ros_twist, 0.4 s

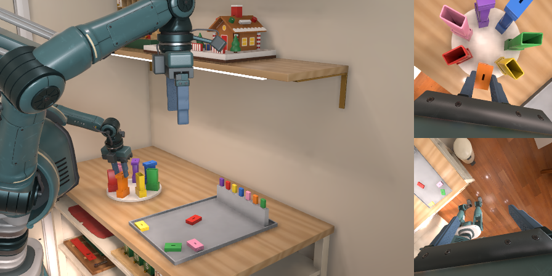R 388 -283 540, 0 0 -100, 0 -100 0, 110. L 295 530 112, 14 20 -97, 81 -59 -1, 31. Base. Camera 245 -1128 737, 23 93 -28, 97 -24 -1

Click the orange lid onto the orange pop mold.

right_twist: {linear: {x: 0.000, y: 0.000, z: 0.000}, angular: {x: 0.00, y: 0.00, z: 0.00}}
right_gripper: {position: 0.110}
left_twist: {linear: {x: 0.000, y: 0.000, z: -0.002}, angular: {x: 0.00, y: 0.00, z: 0.00}}
left_gripper: {position: 0.065}
cmd_vel: {linear: {x: 0.000, y: 0.000}, angular: {z: 0.000}}
